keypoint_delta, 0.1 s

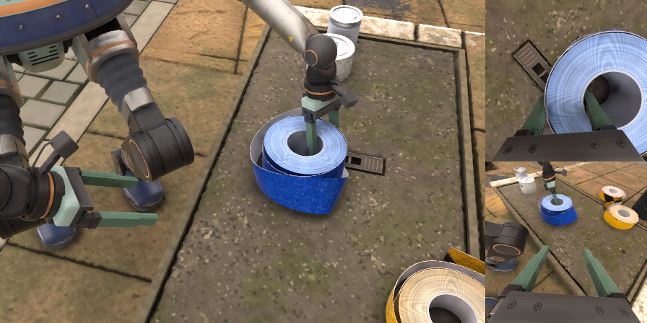R -159 580 434, 68 62 40, 50 1 -87, 70. L 184 758 711, 13 96 -24, -77 -5 -64, 54. Camera 794, 0 75 66, 100 0 0

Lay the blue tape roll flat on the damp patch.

R500500500500500500500499500 L518497538541501524473497481
